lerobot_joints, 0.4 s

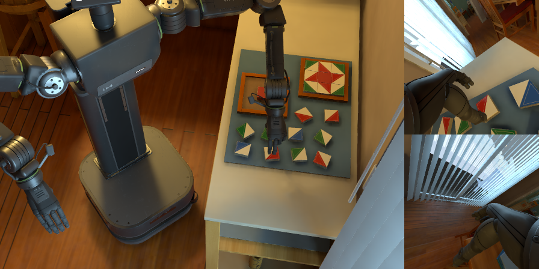R joints 16 127 -17 124 104 -39 29, 422 -380 386, 0 0 -100, 100 0 0, 81, tips 13 -10 103, 18 89 104, 3 90 105, -11 90 102, -24 88 86. L joints 90 76 -124 106 77 -20 4, 464 330 99, 0 -1 -100, -85 52 -1, 63, tips 13 -2 105, 20 -77 106, 5 -77 105, -9 -34 55, -18 -33 50. Torso joints 744. Base. Camera 1101 -382 1677, -43 29 -85, 58 82 -1
{"right_j1.pos": 16.0, "right_j2.pos": 127.5, "right_j3.pos": -16.8, "right_j4.pos": 124.3, "right_j5.pos": 104.5, "right_j6.pos": -38.7, "right_j7.pos": 28.8, "right_grip.pos": 100, "right_thumb_x.pos": 12.5, "right_thumb_y.pos": -10.3, "right_thumb_z.pos": 103.3, "right_index_x.pos": 17.8, "right_index_y.pos": 89.0, "right_index_z.pos": 104.3, "right_middle_x.pos": 3.3, "right_middle_y.pos": 89.6, "right_middle_z.pos": 105.3, "right_ring_x.pos": -10.6, "right_ring_y.pos": 89.9, "right_ring_z.pos": 102.2, "right_little_x.pos": -23.7, "right_little_y.pos": 87.8, "right_little_z.pos": 85.8, "left_j1.pos": 89.6, "left_j2.pos": 76.1, "left_j3.pos": -123.8, "left_j4.pos": 106.1, "left_j5.pos": 76.9, "left_j6.pos": -20.0, "left_j7.pos": 3.8, "left_grip.pos": 78, "left_thumb_x.pos": 12.9, "left_thumb_y.pos": -1.8, "left_thumb_z.pos": 104.8, "left_index_x.pos": 19.6, "left_index_y.pos": -76.9, "left_index_z.pos": 105.6, "left_middle_x.pos": 5.4, "left_middle_y.pos": -77.2, "left_middle_z.pos": 105.3, "left_ring_x.pos": -8.6, "left_ring_y.pos": -33.6, "left_ring_z.pos": 55.3, "left_little_x.pos": -18.0, "left_little_y.pos": -33.0, "left_little_z.pos": 49.8, "t1.pos": 743.7, "forward.pos": 0.0, "left.pos": 0.0, "turn_left.pos": 0.0}

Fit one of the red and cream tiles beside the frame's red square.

{"right_j1.pos": 16.0, "right_j2.pos": 127.5, "right_j3.pos": -16.9, "right_j4.pos": 124.3, "right_j5.pos": 104.4, "right_j6.pos": -38.6, "right_j7.pos": 28.8, "right_grip.pos": 100, "right_thumb_x.pos": 12.5, "right_thumb_y.pos": -10.3, "right_thumb_z.pos": 103.3, "right_index_x.pos": 17.8, "right_index_y.pos": 89.0, "right_index_z.pos": 104.3, "right_middle_x.pos": 3.3, "right_middle_y.pos": 89.6, "right_middle_z.pos": 105.3, "right_ring_x.pos": -10.6, "right_ring_y.pos": 89.9, "right_ring_z.pos": 102.2, "right_little_x.pos": -23.7, "right_little_y.pos": 87.8, "right_little_z.pos": 85.8, "left_j1.pos": 77.8, "left_j2.pos": 69.6, "left_j3.pos": -121.3, "left_j4.pos": 95.9, "left_j5.pos": 79.2, "left_j6.pos": -10.7, "left_j7.pos": 0.0, "left_grip.pos": 78, "left_thumb_x.pos": 13.0, "left_thumb_y.pos": -1.6, "left_thumb_z.pos": 104.8, "left_index_x.pos": 19.5, "left_index_y.pos": -77.1, "left_index_z.pos": 105.6, "left_middle_x.pos": 5.3, "left_middle_y.pos": -76.8, "left_middle_z.pos": 105.3, "left_ring_x.pos": -8.7, "left_ring_y.pos": -33.1, "left_ring_z.pos": 55.3, "left_little_x.pos": -17.2, "left_little_y.pos": -33.1, "left_little_z.pos": 49.9, "t1.pos": 743.9, "forward.pos": 0.0, "left.pos": 0.0, "turn_left.pos": 0.0}
